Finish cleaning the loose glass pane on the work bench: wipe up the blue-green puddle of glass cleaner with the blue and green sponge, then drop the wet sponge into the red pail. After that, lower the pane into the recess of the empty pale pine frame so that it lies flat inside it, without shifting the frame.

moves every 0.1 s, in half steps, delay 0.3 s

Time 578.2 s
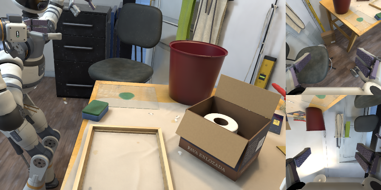C526 R431547450577507563437496578120e407607406 L428549589564573475450513414120e368553646

hold
R504504498491502500500
R506510494476506501500e468484478
R511516490458508502500e451468467
R514522488445510502500e444454462
R518526486436510502500e453444466
R518528486432508504500
R517526484433502506500
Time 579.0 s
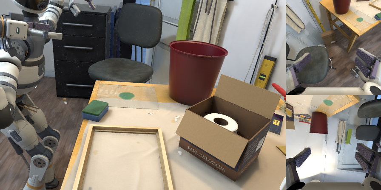C526 R433550449580523555441517579120e399601401 L428548589564573475450514414120e368553646

R518530486434498508500e465438480
R520530487432492509500
R520530487432488509500
R522530486435482510500
R523534488438480510500
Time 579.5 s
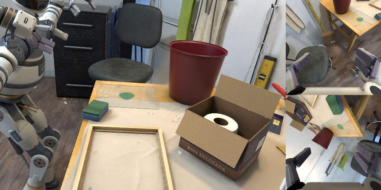C526 R438557445578554531439556556120e390585395 L428549589563573475450513414120e368553646

R524536490438474510500
R526536489440470511500
R528536489442466510500
R528538489445464511500
R528538489447462510500
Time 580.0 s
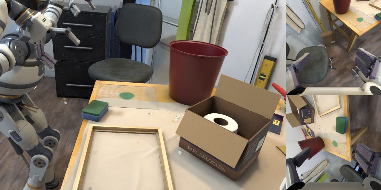C526 R445567442567574508426567499120e387573394 L428549589564573475451514414120e368553646

R530540489448458509500
R531542490448456509500
R531544490451454510500
R531544490453452509500
R531546490455450508500
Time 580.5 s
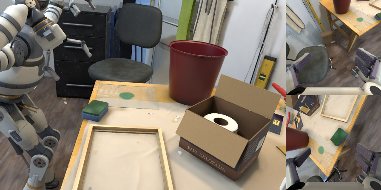C526 R452576439559580495429549450120e388567394 L428549589564573475451514414120e368553646

R531546490455450506500e512514498
R531544490457452505500e510518497
R525540491462456504500e508518498
R519530492470466502500
R512518496482480500500
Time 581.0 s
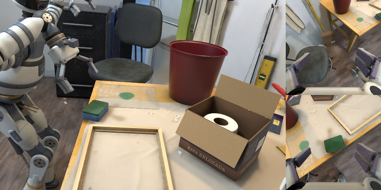C526 R460588437557581486458514410120e390568395 L428549589564573475451514414120e368553646

R504506500493492499500
R500502500
hold
hold
R505518502500500500497
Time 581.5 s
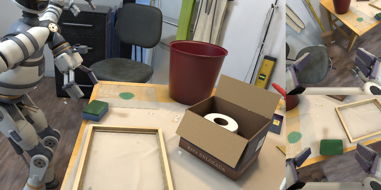C526 R463592436558580484474499404120e391569395 L428549589564573475450513414120e368553646

R514538504500500500496
R519552501
R521554498
R520548496
R519540497
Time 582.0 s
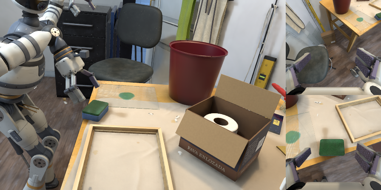C526 R465598436558580484474499404120e391570394 L428549589564573475450513414120e368553646

R510524497
hold
R500500500
hold
hold
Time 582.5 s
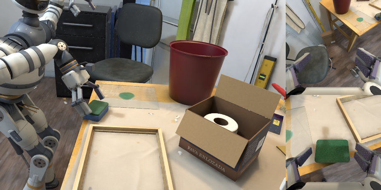C526 R468607435558580484474500404116e391572394 L428549589564573475450513414120e368553646

R500500500500500500461
hold
hold
hold
hold
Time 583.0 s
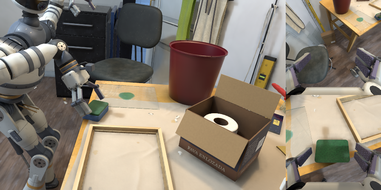C526 R469607435558580484474500404116e391572394 L428549589564573475450513414120e368553646

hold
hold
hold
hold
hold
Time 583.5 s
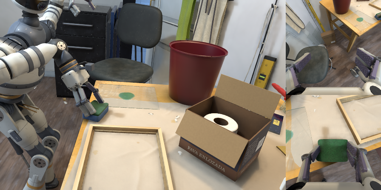C526 R468606435558580484474500404078e391572394 L428549589564573475450513414120e368553646

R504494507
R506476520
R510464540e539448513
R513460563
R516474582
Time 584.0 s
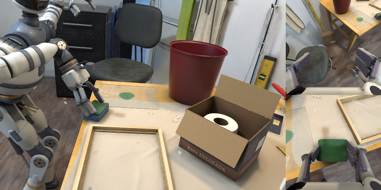C526 R469604437558580484474500404078e393569395 L428549589564573475450514414120e368553646

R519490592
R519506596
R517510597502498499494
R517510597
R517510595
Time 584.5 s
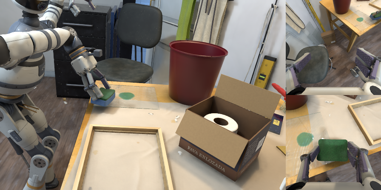C526 R473599457558580483473499404082e410549406 L428549589564573475451514414120e368553646

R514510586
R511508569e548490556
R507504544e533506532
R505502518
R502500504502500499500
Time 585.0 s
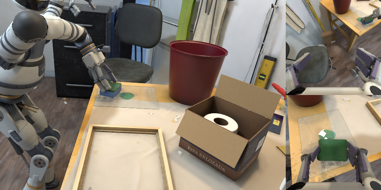C526 R477602479558580483473499404076e427538425 L428549589564573475451514414120e368553646

hold
hold
hold
R510516497e511520494
R520530494e519536492
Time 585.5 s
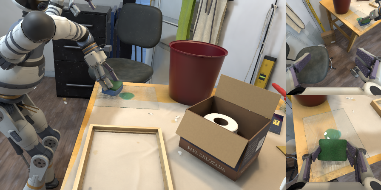C526 R477602481558580484473500404076e429539427 L428549589564573475450513414120e368553646

R531526490e516534492
R541514487
R547506486
R549506485
R549502485
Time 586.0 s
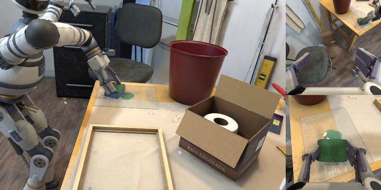C526 R483606480558580484474500404077e431545426 L428548589564573475450514414120e368553646

R549502485
R549502485
R549504485
R549502485
R550500487
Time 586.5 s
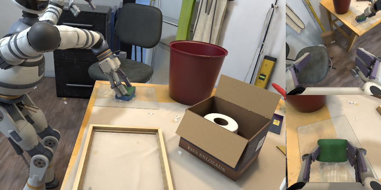C526 R495606477558580484474500404077e433547426 L428549589564573475450513414120e368553646

R554488487
R558472485
R554460487
R545456490
R525470496
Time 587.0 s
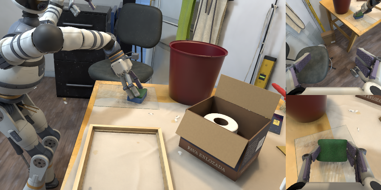C526 R510603473557580484473500404076e435548429 L428549589564573475451513414120e368553646

R511486499
hold
R500498500
hold
R499484498500496496500e494502489
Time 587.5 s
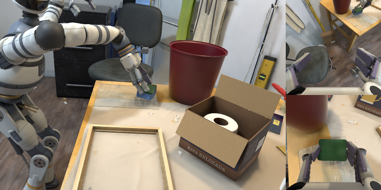C526 R514598472558580484474500404076e436546431 L428549589564573475450514414120e368553646

R497458499500490487500e483498477
R497428499500484479500
R496406500499480473500
R495394498499476469500
R495390498498476467500
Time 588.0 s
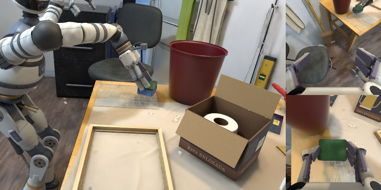C526 R514590472565575488480502402076e433545427 L428549589563573475450513414120e368553646

R496392497499476469500
R496390500501476468500
R497392499500476466500
R500392500500476466500
R516402505501476468500e487508484
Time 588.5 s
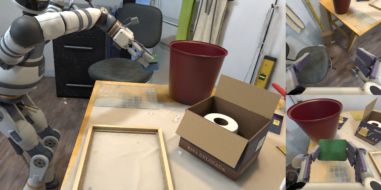C526 R512563471584554503502504400076e422542418 L428549589563573475450513414120e368553646

R538408512501476468500e503508496
R564430518501478472500e524506515
R587454528503482476500
R604480533505486479500
R609498535505488484500
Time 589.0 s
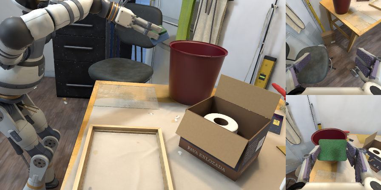C526 R519538474593529522523500403076e420543416 L428549589564573475450513414120e368553646

R603516532503490489500
R592532528502494492500
R570546522503496494500
R549556515
R529546507501500497532
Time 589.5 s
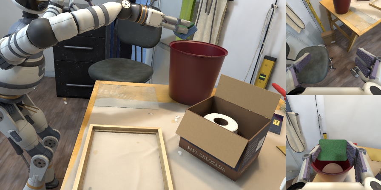C526 R544538482593518533533500406076e434545430 L428549589564573475451514414120e368553646

R514526504
hold
hold
hold
hold
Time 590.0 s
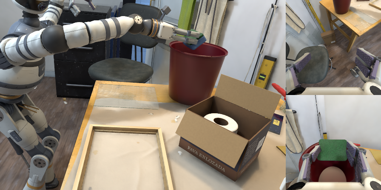C526 R551546484593516534534500406078e439549434 L428549589564573475451514414120e368553646

hold
hold
hold
hold
hold
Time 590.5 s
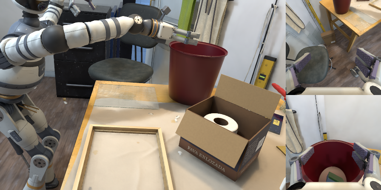C526 R551546484593516534534500406108e439549434 L428549589564573475450513414120e368553646

hold
R481480494
R459462490
R428452484499504503500e460480454
R409462482498506505500
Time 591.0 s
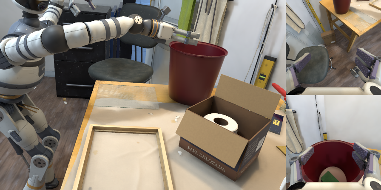C526 R550545484593516534534500406108e438549433 L428549589563573475450513414120e368553646

R395478481498508508500
R390500481497508511500
R392526480495510516500
R400546483493512524493
R420572486491512530500
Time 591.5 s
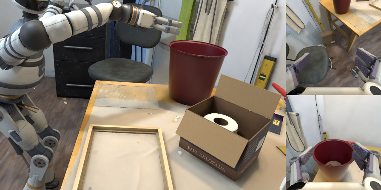C526 R527538479594520528529500404108e425544419 L428549589563573475450513414120e368553646

R441592491489510535487
R465612494488510538500
R480616497489508540482e518508509
R488622499489508540500
R490620498488508538495
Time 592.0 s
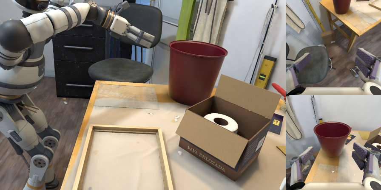C526 R508559476587546516519498402091e418544413 L428549589563573475450513414120e368553646

R490618498488508538500
R490616498488508538494
R489616501490508537500
R491610500490506532500
R493590499493504524500
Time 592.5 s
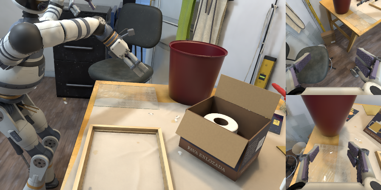C526 R506587476571571506514495401077e425546418 L428549589564573475451514414120e368553646

R495570498495502516500e523522513
R497548499
R498536501
R500520500500500500500
hold
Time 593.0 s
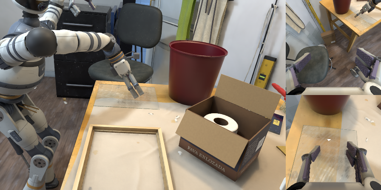C526 R505608476556583499511491401078e432551423 L428549589563573475450513414120e368553646

R500504500501500502497
hold
hold
hold
R500506500500500500496
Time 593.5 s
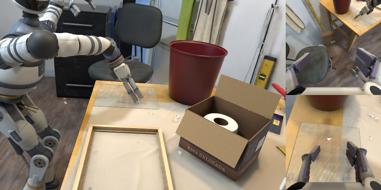C526 R505610476556583500512492401078e433552423 L428549589564573475450513414120e368553646

R500506500
R500506500
hold
hold
R481506499
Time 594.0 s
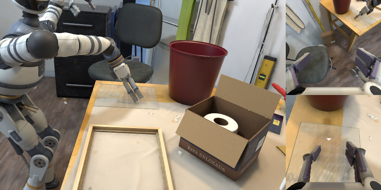C526 R505610476556583499511491401074e433551423 L428549589564573475450513414120e368553646

R461506498
R444508496
R441508495
R439508496
R439508496
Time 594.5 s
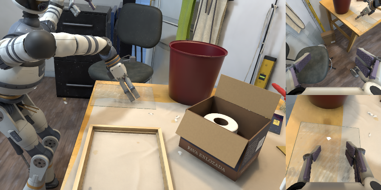C526 R499610476557582499512491401073e430551420 L428549589563573475450513414120e368553646

R439506496
R441506495
R446508492
R452508491
R469508494
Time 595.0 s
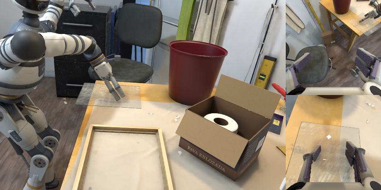C526 R484610475557582499511491401073e424551414 L428549589563573475450513414120e368553646

hold
hold
hold
hold
R496478497e495498498
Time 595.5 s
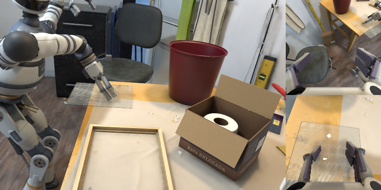C526 R478610474557582499512491401073e421551412 L428549589564573475450513414120e368553646

R494454497503504505497e489490497
R488448486512518510500
R478468475521534518493
R474486468527544526500
R471492466529546530488
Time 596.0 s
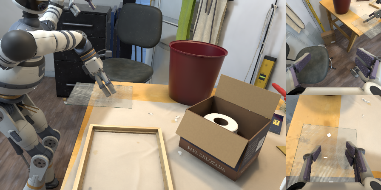C526 R476603473554584499507495400073e419550411 L428548589564573475450514414120e368553646

R471496466529546530500
R469498467527546529495
R470500468528546531500
R468500469528544532496
R469500471528544532500
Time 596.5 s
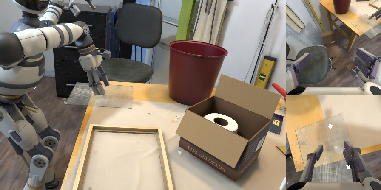C526 R469601464533594505467516407056e412552406 L428549589564573475450513414120e368553646

R469500471528544532495
R469500471528544532500
R470500473528542532496
R470500473528542535500
R471500475529542537500
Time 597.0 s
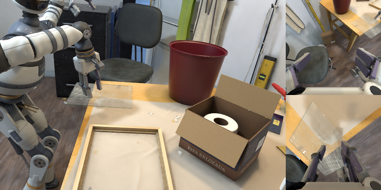C526 R461601457511597521430523432046e405559400 L428549589564573475450513414120e368553646

R471500475529540537500
R471502475529540537500
R472502477529540537500
R473502478529538537497
R474504477530536539500
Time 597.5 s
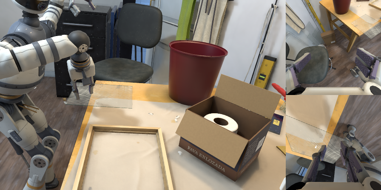C526 R453601450493589545406509468042e398567396 L428549589564573475450513414120e368553646

R474504477530536539500
R475506479530536539500
R478506480530534539500
R479508482530534540500
R480508483530532543500
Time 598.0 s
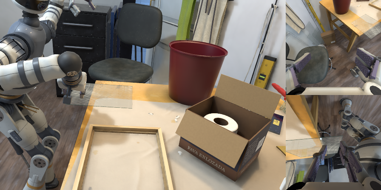C526 R447602445486570570402481499039e389576394 L428549589564573475450513414120e368553646

R483510484530530543500
R485512485530530543500
R486514487528530544500
R487516489529528546500
R492516489529526546500
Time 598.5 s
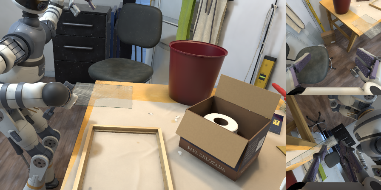C526 R442604440488543590418445516039e381583394 L428549589564573475450513414120e368553646

R497518490527526547500
R502520492525526548500
R505522493523526549500
R513524495523524549500
R520524499523522551500
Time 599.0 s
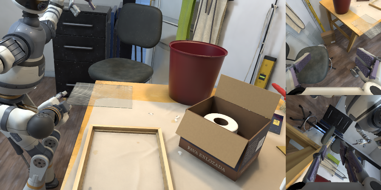C526 R440608438499516599453413514039e376587394 L428549589564573475450513414120e368553646

R526526511519520549500
R528522523514518543500
R523514544508512528500e510488497
R517506557504506512500e514484497
R512502561
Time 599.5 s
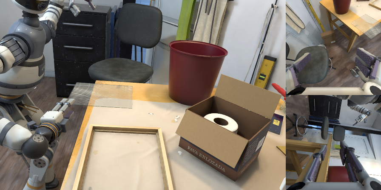C526 R445614439515501599495400502039e377586394 L428549589564573475450513414120e368553646

R509498552
R503500532
hold
hold
hold
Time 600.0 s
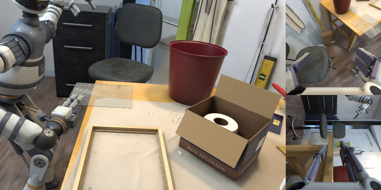C526 R448615452517500599501400500039e379584394 L428549589564573475450513414120e368553646

R501500502500500500461
hold
hold
hold
hold
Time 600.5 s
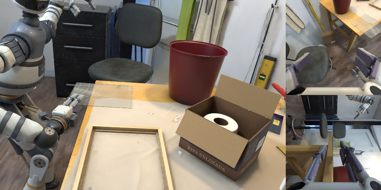C526 R449615452517500599500400500038e379584394 L428549589564573475450513414120e368553646

hold
hold
hold
hold
hold
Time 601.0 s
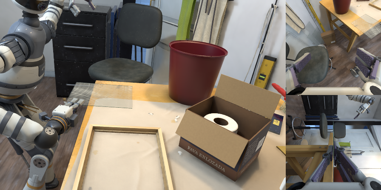C526 R449615452517500599500400500002e379584394 L428549589564573475450513414120e368553646

R499486498
R500462496502498499500
R501448488504504498500
R502446478507516496500
R505458466507528496500
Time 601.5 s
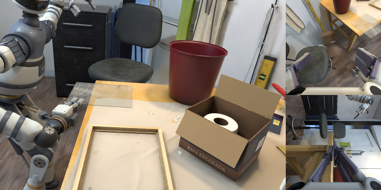C526 R449612452517501599501400501002e377584394 L428549589564573475450513414120e368553646

R505476459504534498500
R507490458502534499500
R508494455502536499500
R508494455500536500500
R506494456500536500500
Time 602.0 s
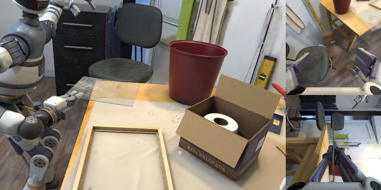C526 R450604443539500592501400500002e362589397 L428549589563573475450513414120e368553646

R506494456500536500500e448518525
R507494453502536499500e451518526
R507494453500536500500e455514526
R505494454500536500500e459502522
R505494454500536500500e464494521
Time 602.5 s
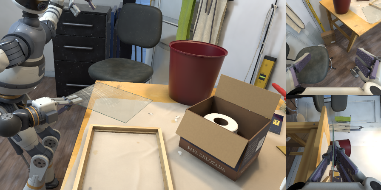C526 R452603432568502573503400500002e347592403 L428549589563573475450513414120e368553646

R505496454500536500500e466494520
R506496456498536501500
R506492456497536499500
R505496454497536499500
R505494454499534498500
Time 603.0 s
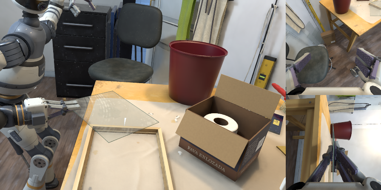C526 R454602420589505546505400500002e337590408 L428548589564573475450514414120e368553646

R505494454500534500500
R504496452498536501500
R504498452498536501500
R505498454497536499500
R504500457497534499500
